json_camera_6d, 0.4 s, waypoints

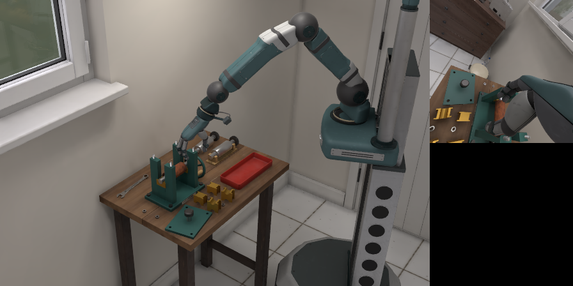R -70 32 1963, 8 78 62, -91 31 -27, 57, tips 15 11 124, 24 82 126, 6 83 125. Base. Camera 1266, 0 -85 -52
{"arm": {"position": [-0.070, 0.032, 1.963], "rotation": [0.399, 0.544, -0.738, -0.913, 0.310, -0.266], "gripper": 0.057, "thumb": [0.015, 0.011, 0.124], "index": [0.024, 0.082, 0.126], "middle": [0.006, 0.083, 0.125]}, "base": [0.000, 0.000, 0.000]}

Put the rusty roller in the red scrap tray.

{"arm": {"position": [-0.091, 0.023, 1.978], "rotation": [0.162, 0.492, -0.855, -0.959, 0.283, -0.019], "gripper": 0.057, "thumb": [0.015, 0.011, 0.124], "index": [0.024, 0.083, 0.126], "middle": [0.006, 0.083, 0.125]}, "base": [0.000, 0.000, 0.000]}
